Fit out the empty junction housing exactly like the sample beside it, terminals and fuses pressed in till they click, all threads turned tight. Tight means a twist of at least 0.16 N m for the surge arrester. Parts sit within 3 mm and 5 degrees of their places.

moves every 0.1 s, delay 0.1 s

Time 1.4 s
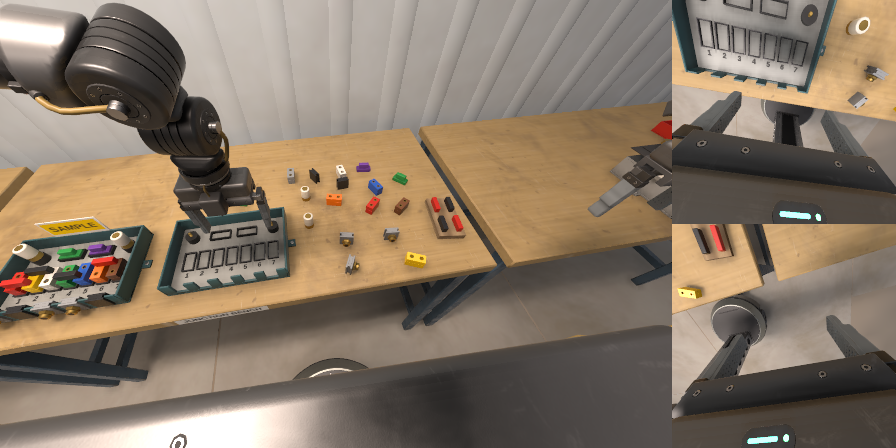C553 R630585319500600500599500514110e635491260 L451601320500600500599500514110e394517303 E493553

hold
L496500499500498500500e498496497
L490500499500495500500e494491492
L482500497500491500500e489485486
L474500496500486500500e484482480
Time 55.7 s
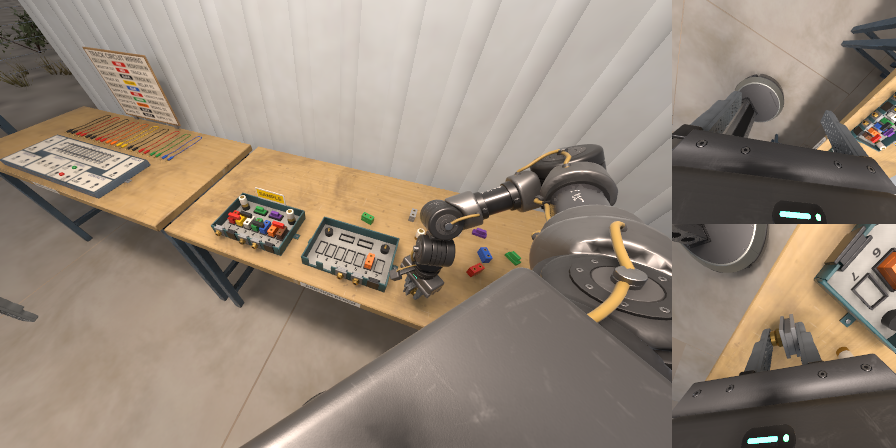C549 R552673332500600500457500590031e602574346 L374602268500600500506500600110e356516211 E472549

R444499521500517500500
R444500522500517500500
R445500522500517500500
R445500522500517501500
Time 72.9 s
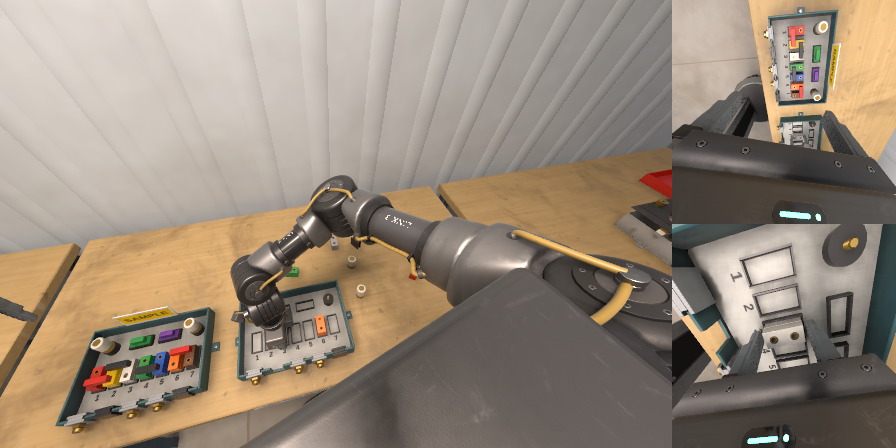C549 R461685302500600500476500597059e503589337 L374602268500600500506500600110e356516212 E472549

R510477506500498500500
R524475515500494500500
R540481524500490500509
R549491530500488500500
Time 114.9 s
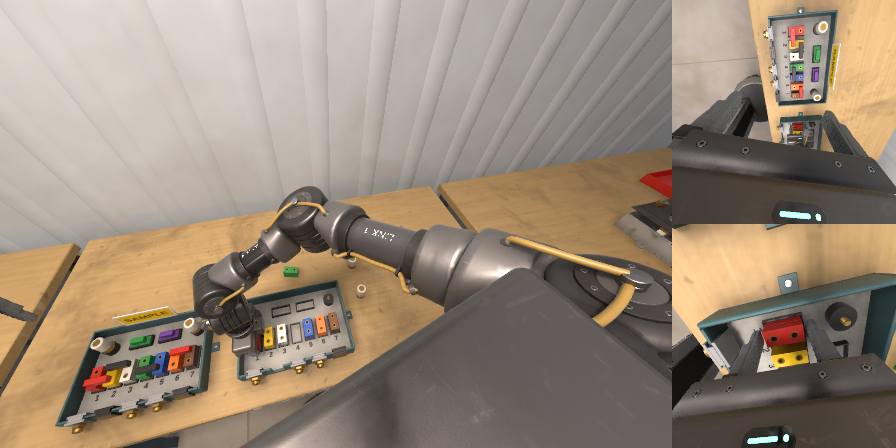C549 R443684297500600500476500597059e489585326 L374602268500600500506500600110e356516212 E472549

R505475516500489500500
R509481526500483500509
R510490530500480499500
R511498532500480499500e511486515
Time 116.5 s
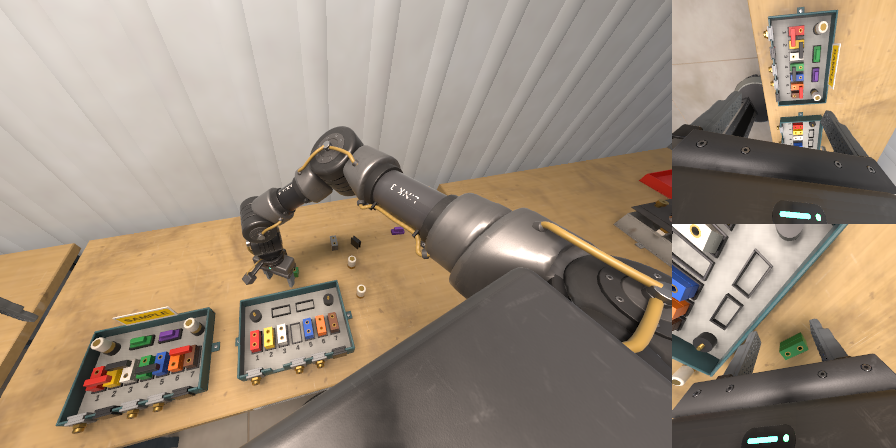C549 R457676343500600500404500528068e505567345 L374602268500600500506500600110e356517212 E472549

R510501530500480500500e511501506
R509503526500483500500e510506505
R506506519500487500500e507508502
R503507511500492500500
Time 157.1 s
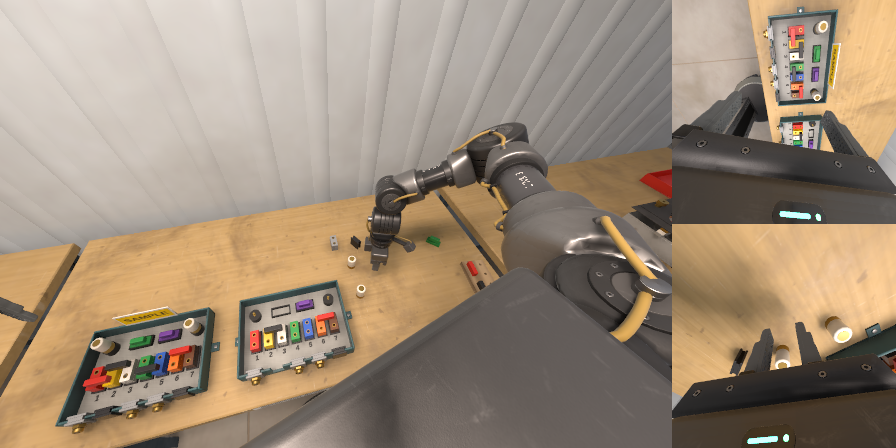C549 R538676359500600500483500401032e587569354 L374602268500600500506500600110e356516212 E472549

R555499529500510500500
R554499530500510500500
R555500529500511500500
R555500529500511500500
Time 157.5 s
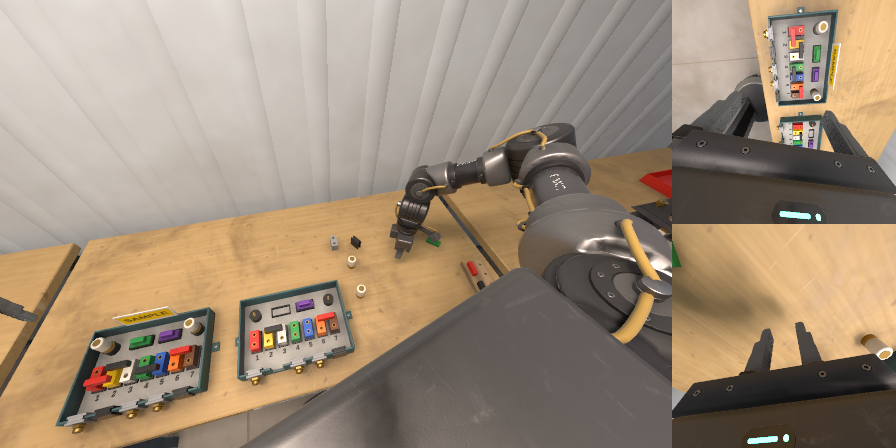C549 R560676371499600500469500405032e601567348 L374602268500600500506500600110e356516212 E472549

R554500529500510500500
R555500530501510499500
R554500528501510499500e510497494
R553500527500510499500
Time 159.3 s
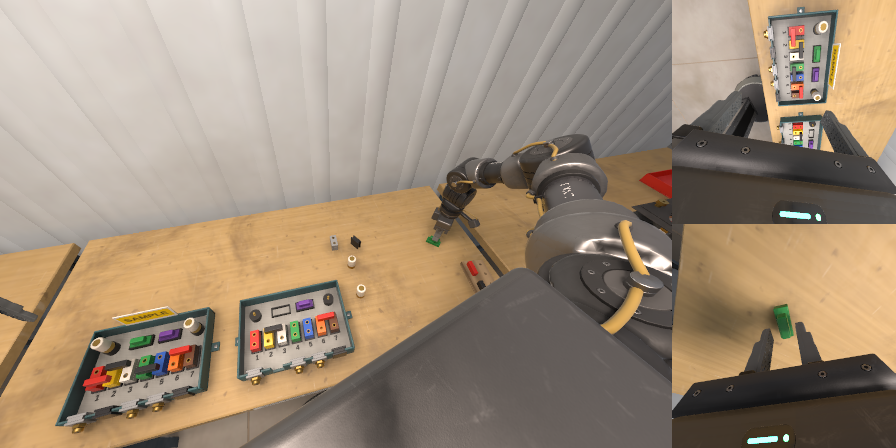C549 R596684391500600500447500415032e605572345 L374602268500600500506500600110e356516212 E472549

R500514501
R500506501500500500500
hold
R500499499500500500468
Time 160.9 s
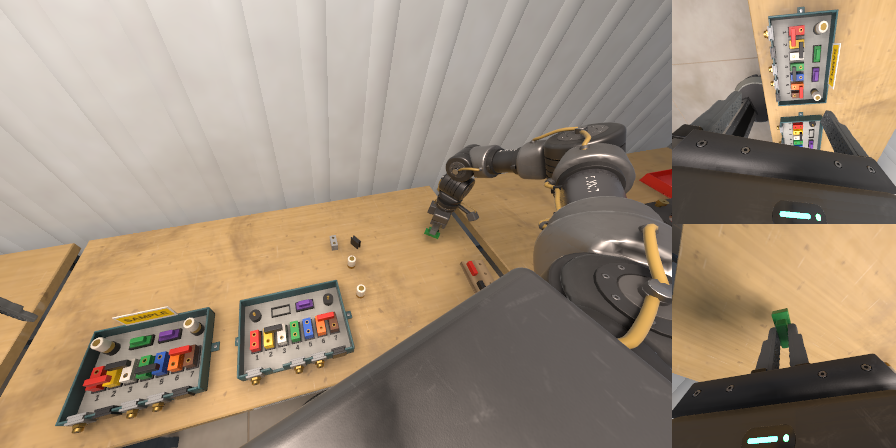C548 R583669385500600501453500412013e610563343 L374602268500600500506500600110e356516212 E472549

R445500474500491500500
R446500474500491500500
R446499473500491500500
R447500472499491500500
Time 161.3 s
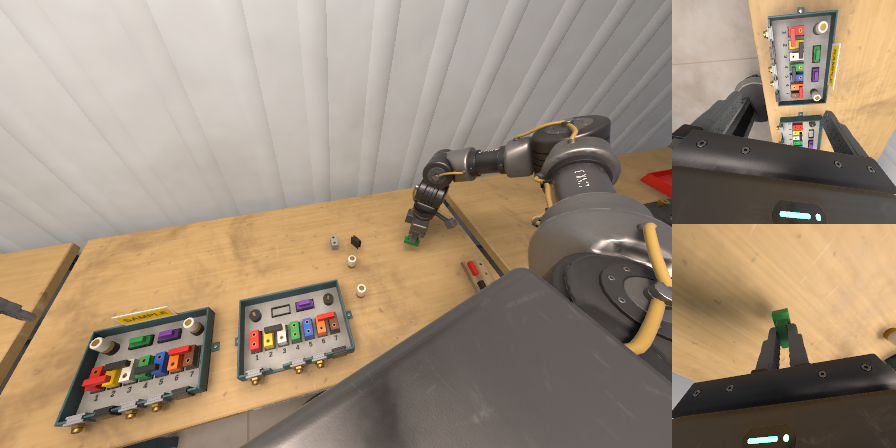C549 R562668374500600501464501407013e604563347 L374601268500600500506500600110e356516212 E472549

R446500473499491500500
R447500474500492500500
R447500474500491500500e462504516
R446500473500491501500e456503516
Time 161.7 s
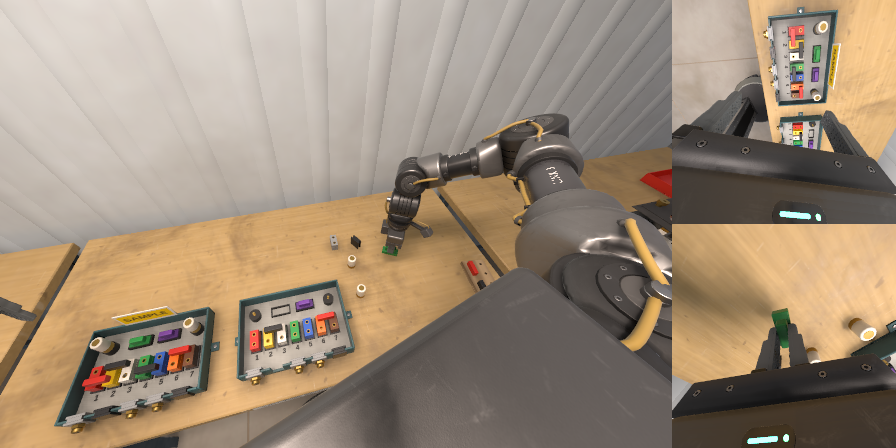C549 R541669363500600501476501403013e591565353 L374602268500600500506500600110e356516212 E472549

R446500473499491501500e453503515
R447500473500491500500e451506513
R447499473500491500500
R446499473500491500500
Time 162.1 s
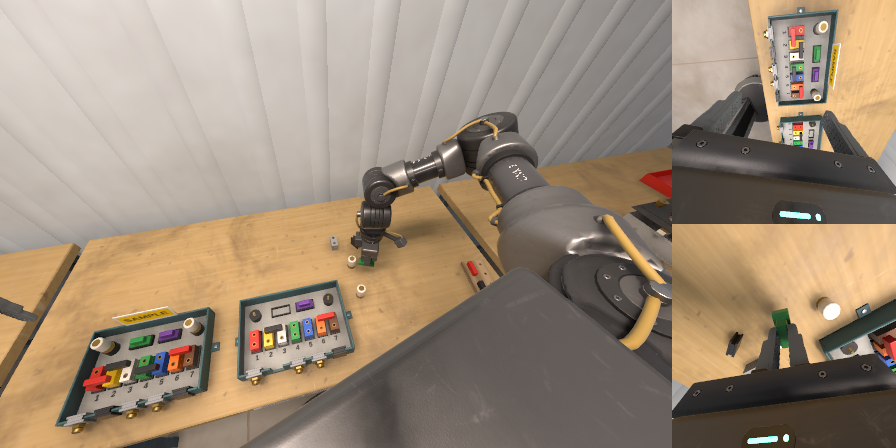C549 R520669352500600500488500401013e571567359 L374602268500600500506500600110e356516212 E472549

R446500474499492500500
R446500473500491500500
R447500473500491500500
R447499473500491501500
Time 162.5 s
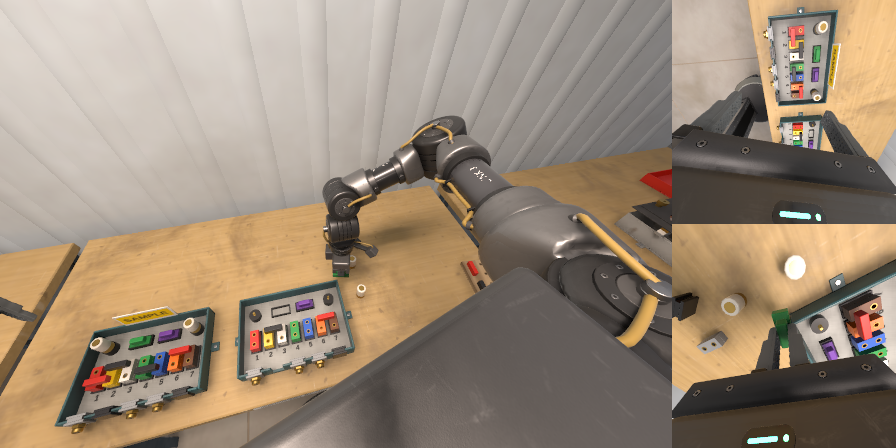C549 R499669342500600500500500400013e549570359 L374602268500600500506500600110e356516212 E472549

R446500473500492500500
R446500473500491500500e440502487
R446500474500491500500
R447499474500491501500
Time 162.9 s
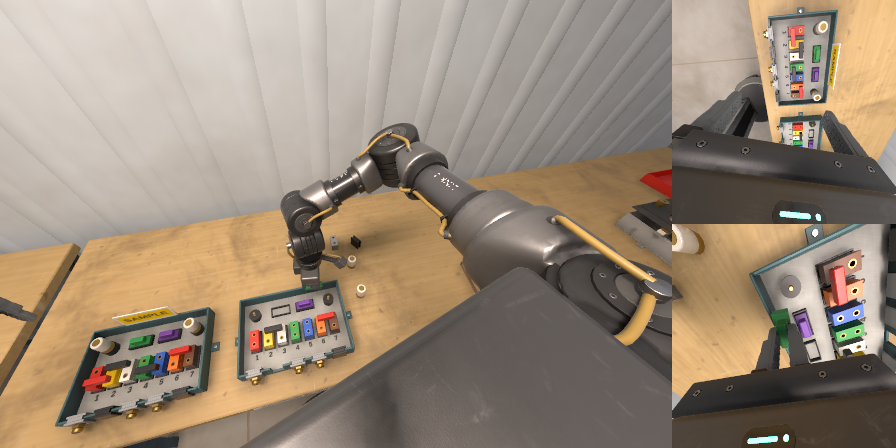C549 R478669331500600500512500401013e526572354 L374602268500600500506500600110e356516212 E472549

R448501474500492501500
R452504475500492500500
R465514482500494500500
R478523489500496501500
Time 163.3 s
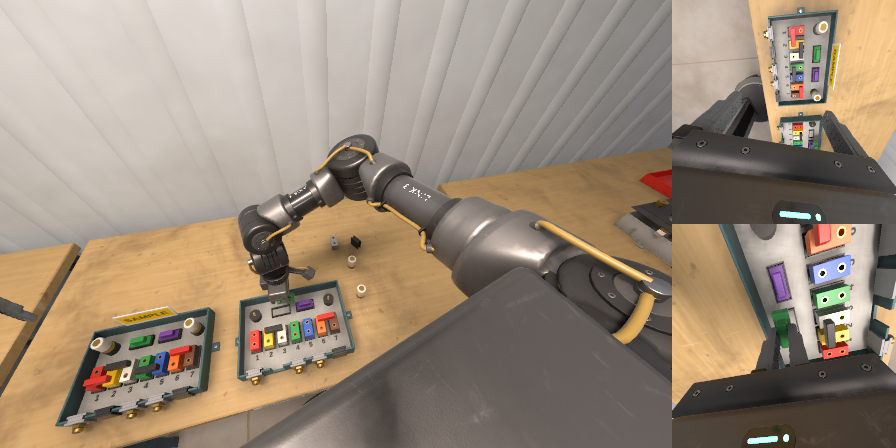C549 R460671322500600500523500403013e508574345 L374602268500600500506500600110e356516212 E472549

R491526496
R497523499
R500515501
R501509500
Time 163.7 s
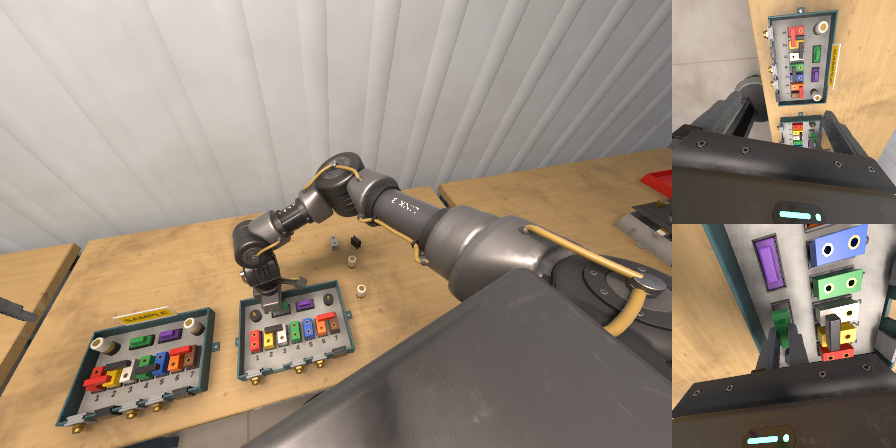C549 R457680320500600500524500403013e505581342 L374602268500600500506500600110e356516212 E472549

hold
hold
hold
hold
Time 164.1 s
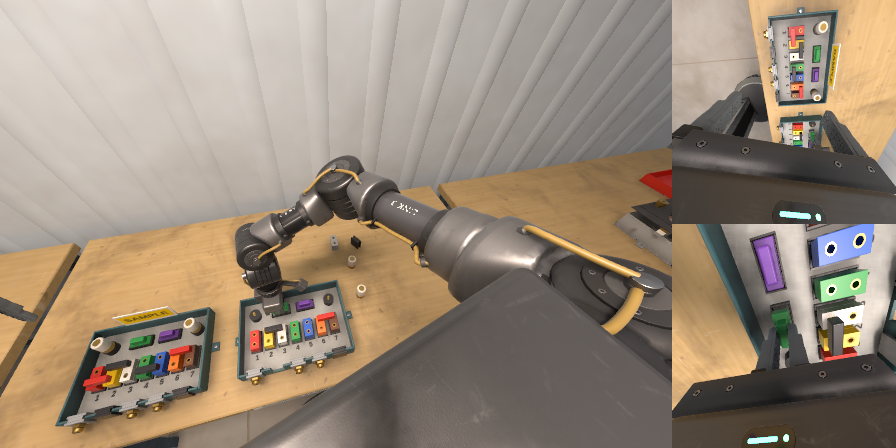C549 R457681320499600500524500403013e506581342 L374602268500600500506500600110e356516212 E472549

R501502500
R502505499
R502508499
R501508499
R500510500
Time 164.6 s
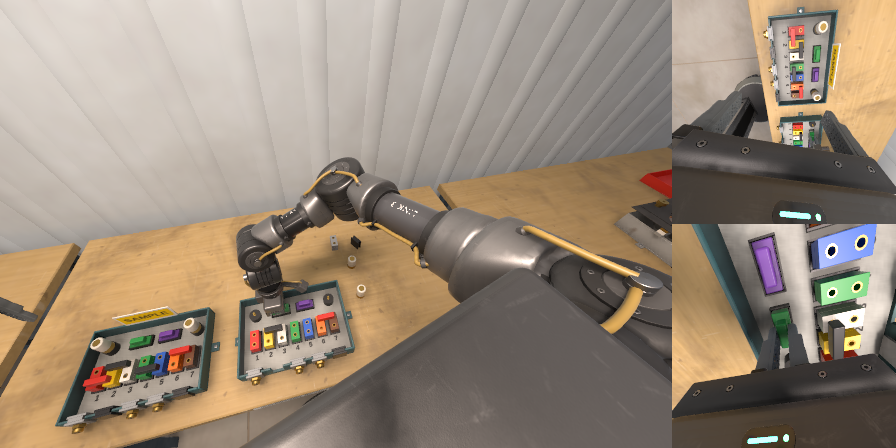C549 R458683320500600500524500403013e505583341 L374602268500600500506500600110e356516212 E472549

R500516500500500500500
R500520500
R501521500
R503518501
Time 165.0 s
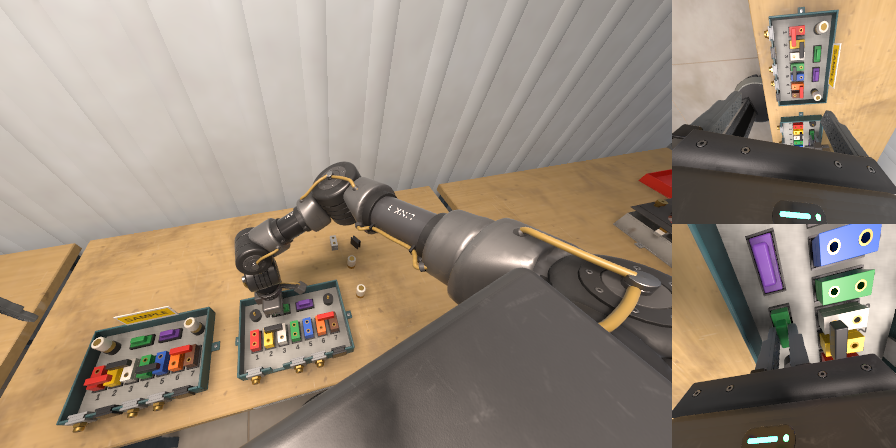C548 R456685321501600501524501403013e504584341 L374602268500600500506500600110e356516213 E472549

hold
hold
hold
R503508501
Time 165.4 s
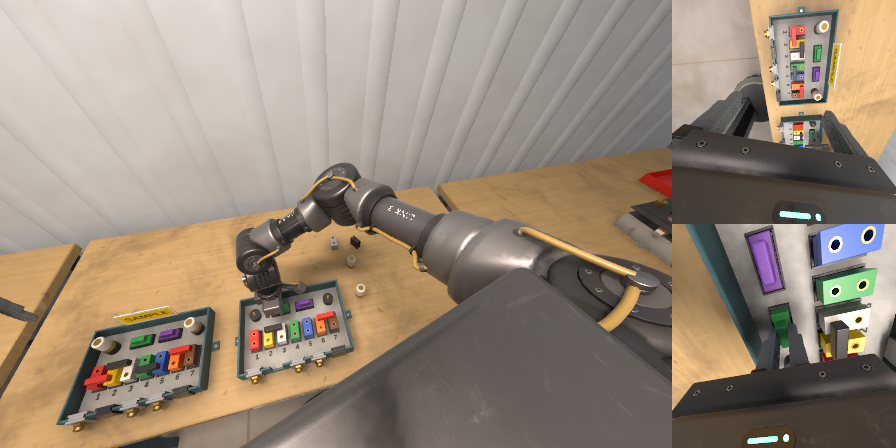C548 R456685321500600500524501403013e504584341 L374602268500600500506500600110e355517213 E472549

R504500501
R504498501
R503498501
hold
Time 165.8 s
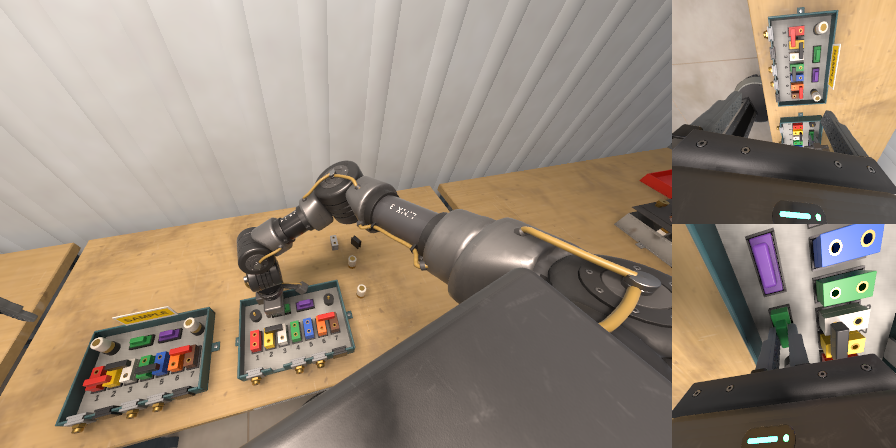C549 R458684320500600500524500403013e506583340 L374602268500600500506500600110e356516211 E472549

hold
hold
hold
hold
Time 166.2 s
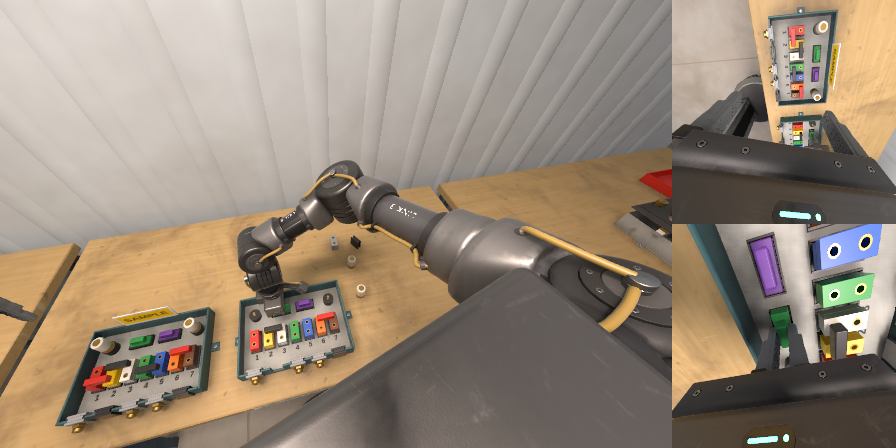C548 R457684320500600500524500403013e505583341 L374602268500600500506500600110e356516212 E472549

R500500500
hold
hold
hold
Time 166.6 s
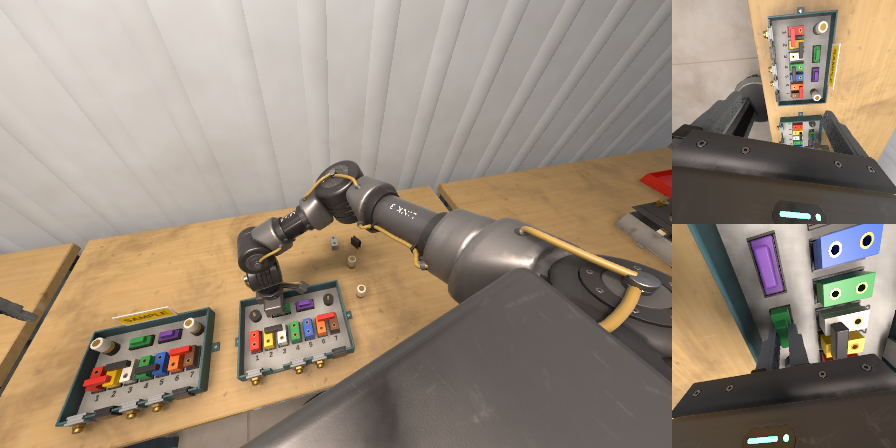C549 R457684320500600500524500403013e505583341 L374602268500600500506500600110e356516212 E472549

hold
R500494500
R500489500
R500490500
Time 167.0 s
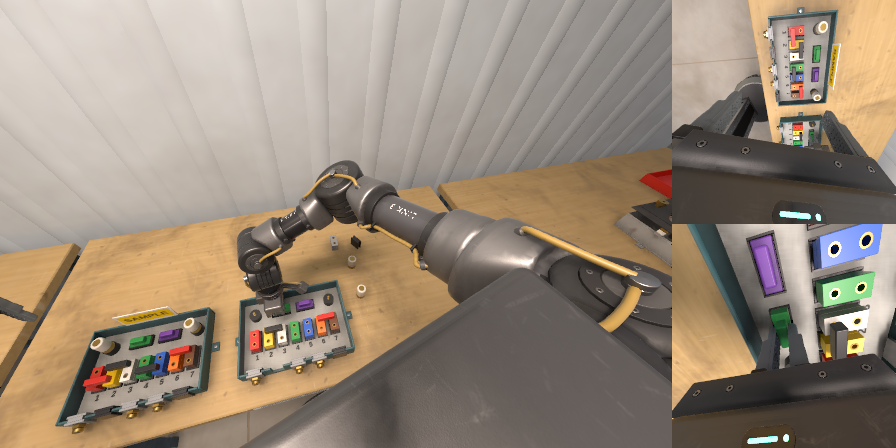C549 R457683320500600500524500403013e505582341 L374602268500600500506500600110e356516212 E472549

hold
hold
hold
R500500500500500502500
R499500500499500505500
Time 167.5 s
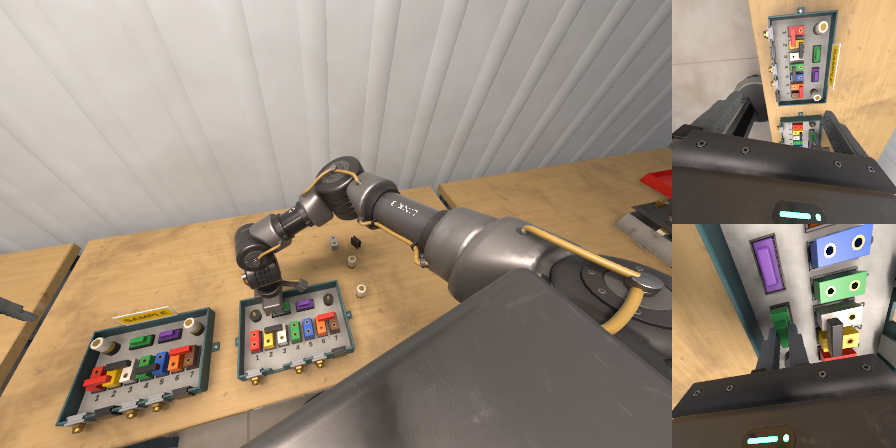C549 R457681320500600500524500403013e506581342 L374602268500600500506500600110e356516212 E472549

R499500500498500508500
R500500500497500510500
R500500499498500510500
R499500500498500508500
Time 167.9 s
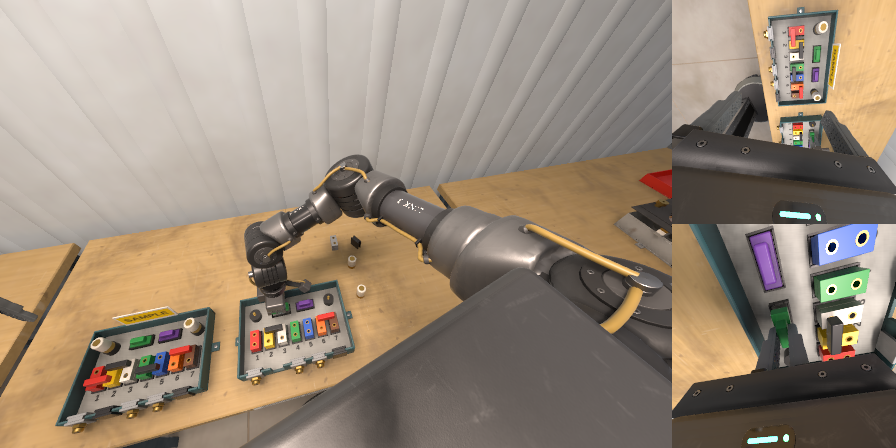C549 R457681320489599497524500403013e514583346 L374602268500600500506500600110e356516212 E472549

hold
hold
hold
hold
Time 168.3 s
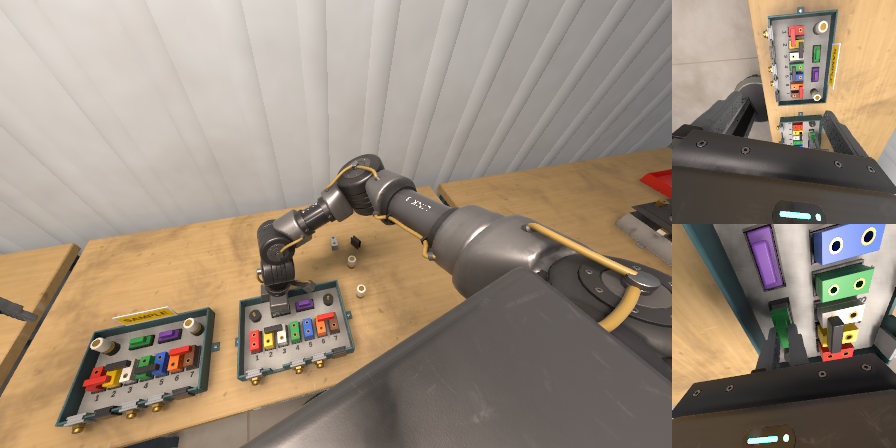C549 R456681320484599496524500403013e516584347 L374602268500600500506500600110e356516212 E472549

hold
hold
hold
R501500499
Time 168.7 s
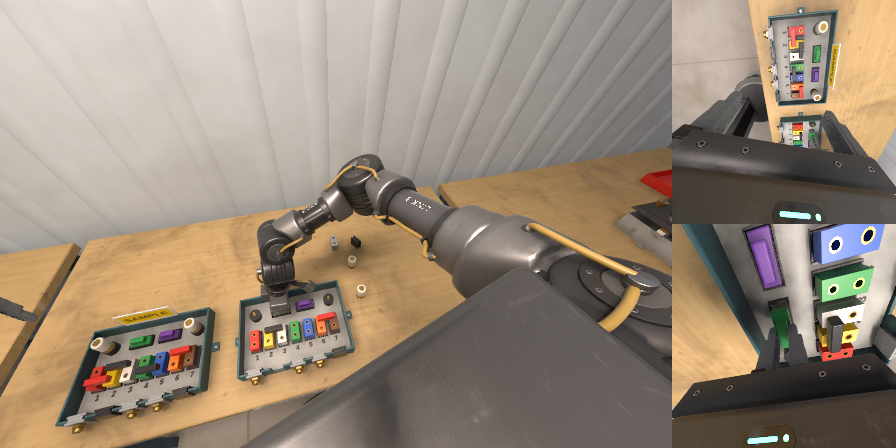C549 R456681320484599496524500403013e516584347 L374602268500600500506500600110e356516212 E472549

hold
hold
R501500500
hold
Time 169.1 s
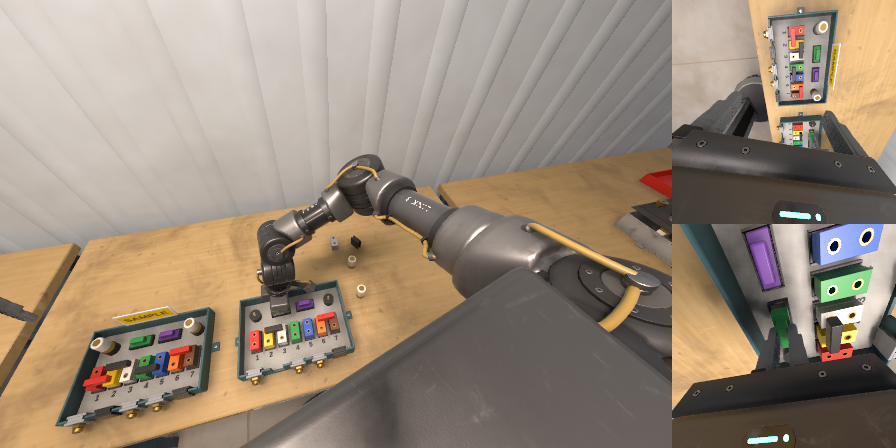C549 R457682320484599496524500403013e516584347 L374602268500600500506500600110e356516212 E472549

hold
R500502500
R500504501
R500506501
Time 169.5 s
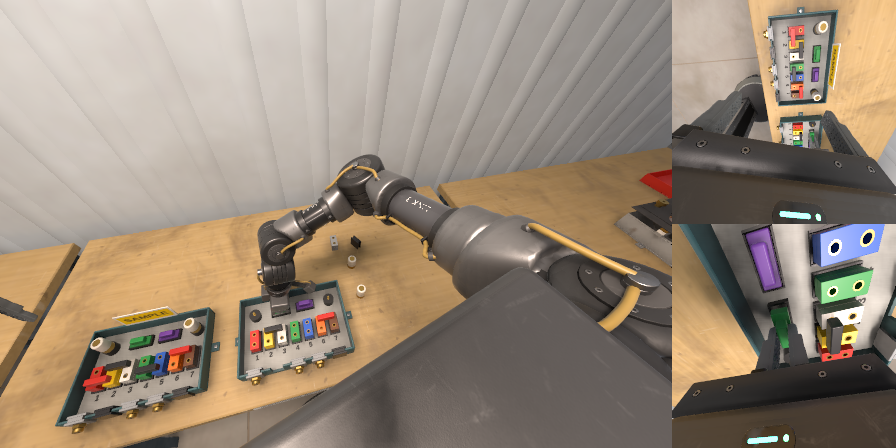C549 R457682320484599496524500403013e516584347 L374602268500600500506500600110e356516212 E472549

R500508500
R501511500
R501513500
R501514500
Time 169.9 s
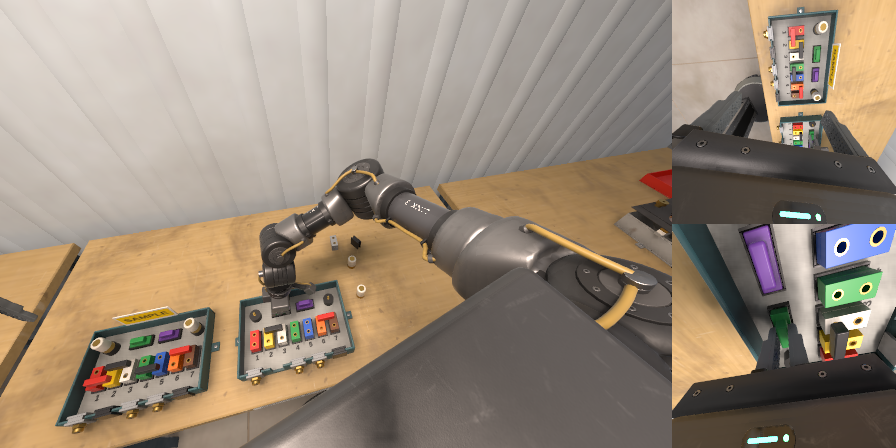C548 R457685320484599496524500403013e516586346 L374602268500600500506500600110e356516212 E472549

R501516500
R501514500
hold
hold
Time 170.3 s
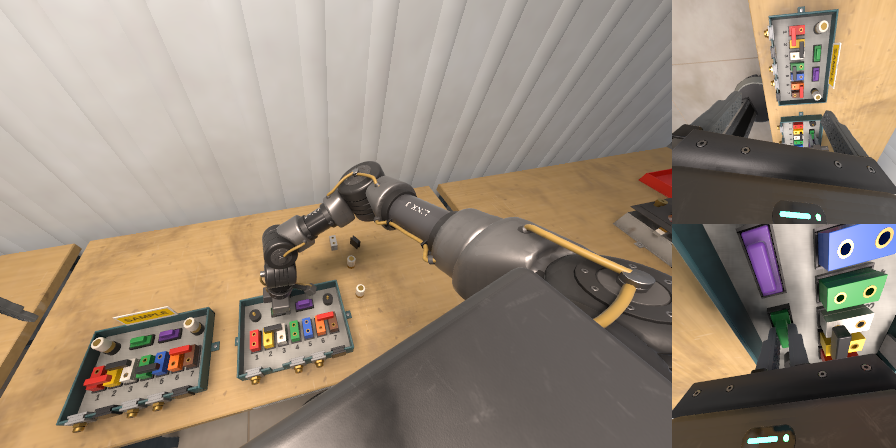C548 R456686321482598496524500403013e516587347 L374602268500600500506500600110e355516213 E472549

R501506500
R501500500
R501498500
hold
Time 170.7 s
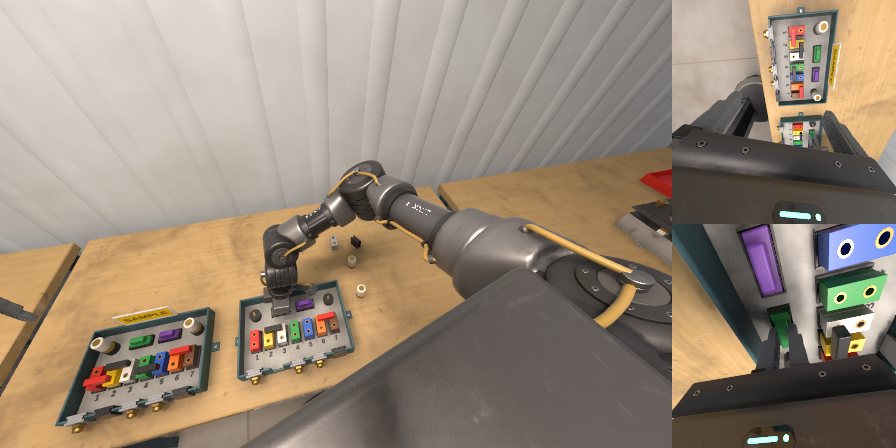C549 R457686320483598496524500403013e517587346 L374602268500600500506500600110e356516212 E472549

hold
hold
hold
R501498500500500499510
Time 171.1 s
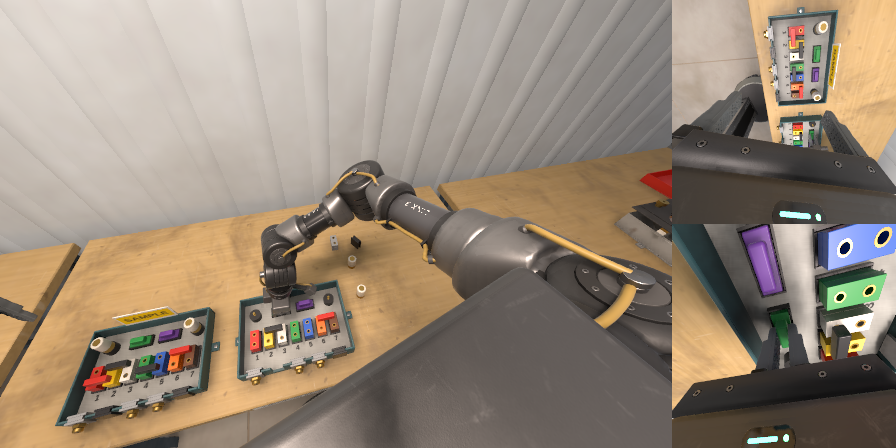C549 R457686320483599496524500403013e517587346 L374602268500600500506500600110e356516212 E472549

hold
hold
hold
hold
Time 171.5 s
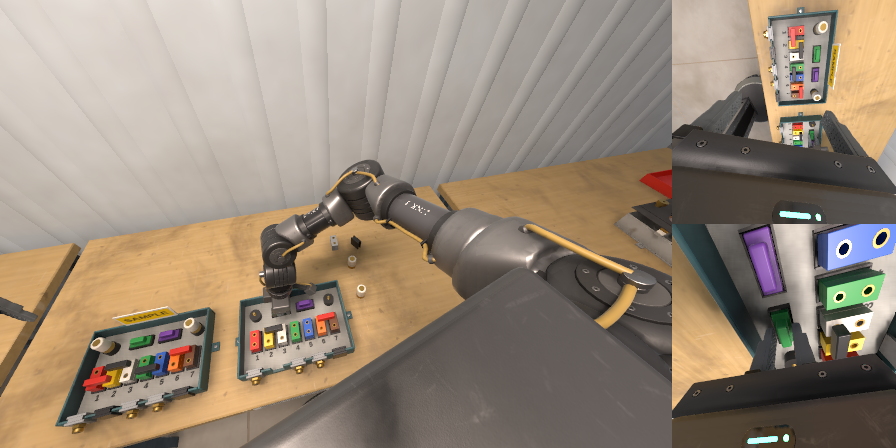C549 R457685320484599496524500403023e516586346 L374602268500600500506500600110e356516212 E472549

hold
R500495500
R500484500
R507474505501499500500e504479509
R519469514501498499500
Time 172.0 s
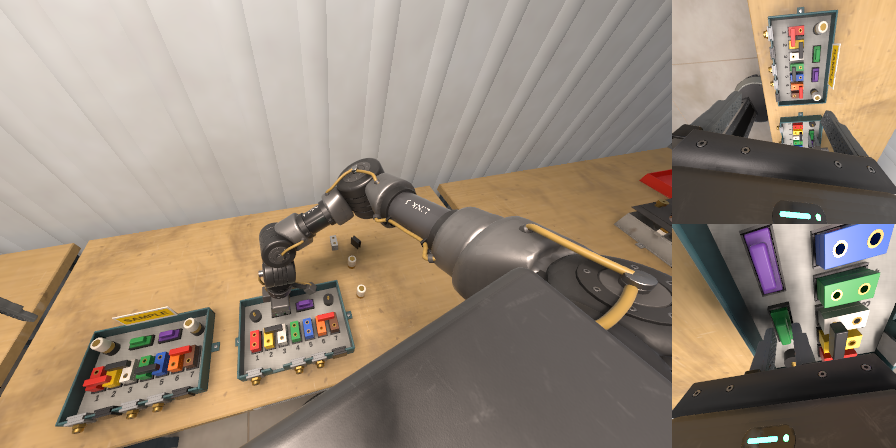C549 R457682320484599496524500403023e517582348 L374602268500600500506500600110e356516212 E472549

R533475524501496497525
R544486532500495496500
R550496537501494496500
R552500539501493496500
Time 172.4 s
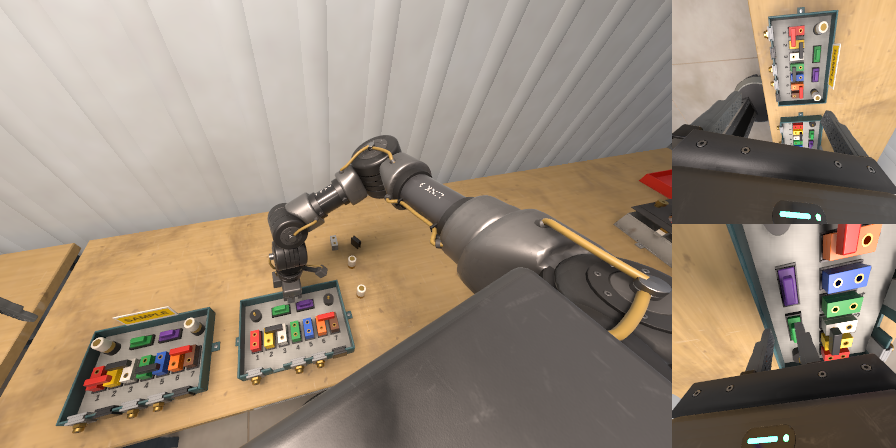C548 R470673330488599497529500404044e530574355 L374602268500600500506500600110e356516212 E472549

R551501538501493496500
R551500538501494496500
R551500537501494496500
R551500538502494496500e537487505
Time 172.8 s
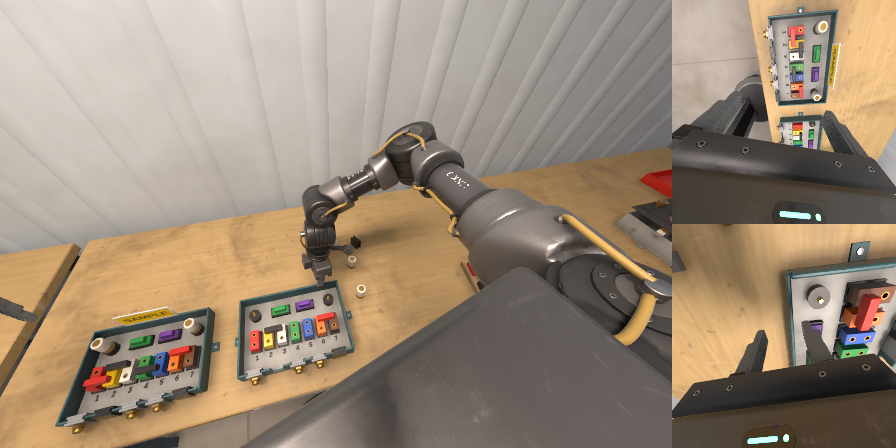C549 R490674345493600497538500407048e547570359 L374602268500600500506500600110e356516212 E472549

R550501538502493496500
R548502536502494496500
R539506530501495497500
R527512519501497497500
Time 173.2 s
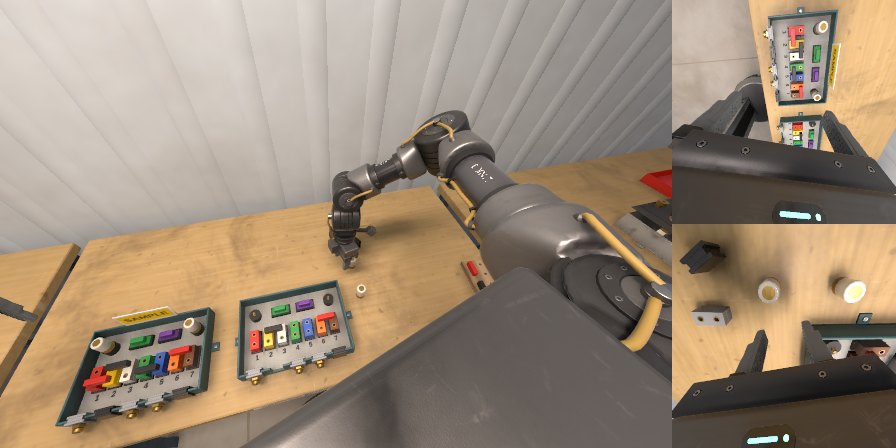C549 R509674360498600499546500411048e560567360 L374602268500600500506500600110e356516212 E472549

R514513510
R505509504
R501504502
hold
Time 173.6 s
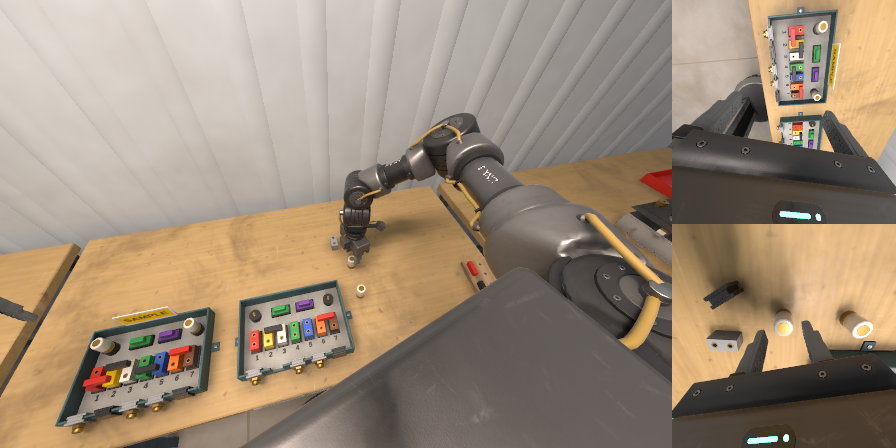C549 R515678364500600500547500412048e561569359 L374602268500600500506500600110e356516212 E472549

hold
hold
R500508499
R499515499
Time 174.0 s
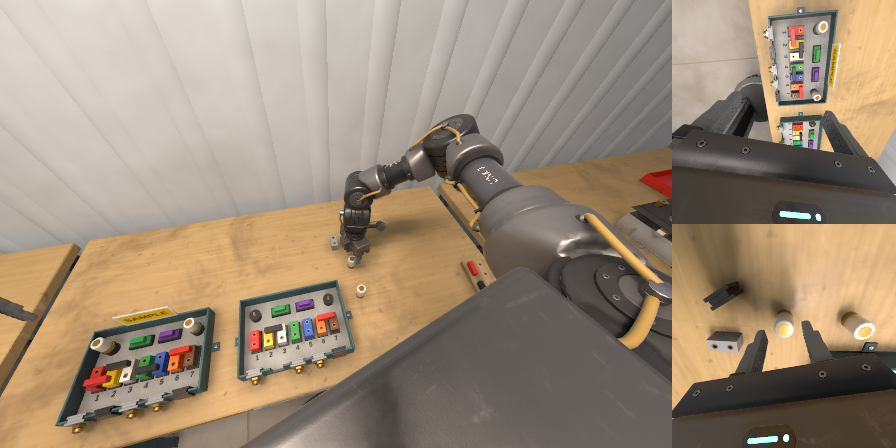C549 R515679364500600500547500412048e561569359 L374602268500600500506500600110e356516212 E472549

R500520499500499500500
R499518500
R500513500
hold
